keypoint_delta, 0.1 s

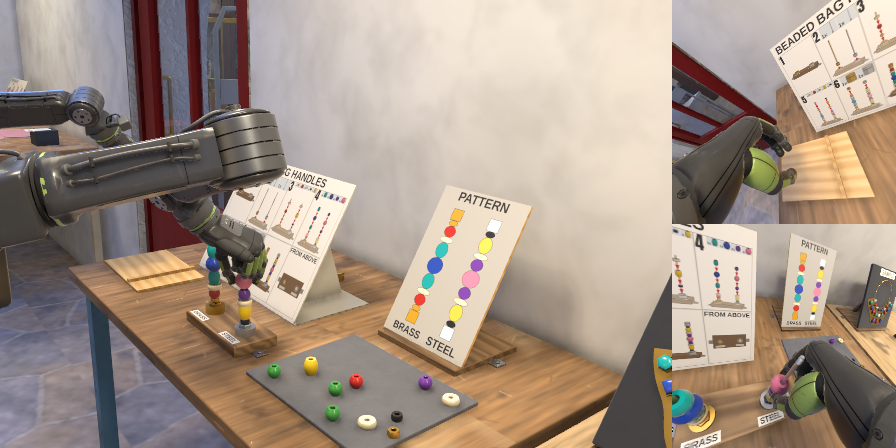R -158 416 1096, -1 95 30, 100 0 1, 14, tips 15 26 124, 15 67 125, 7 44 64, -10 43 57, -21 41 52. L -439 340 1440, 1 100 0, -60 1 -80, 25, tips 15 -27 125, 23 -67 125, 6 -66 126, -10 -40 66, -21 -39 60. Base. Camera 547, 0 27 96, 100 -2 0

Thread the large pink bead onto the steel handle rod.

R501501499514499501486499501t501507498i501493498m500500500r500500500l500500500 L500500500497499496503499503t500500500i500500500m500499499r500500500l501500499 B500500500
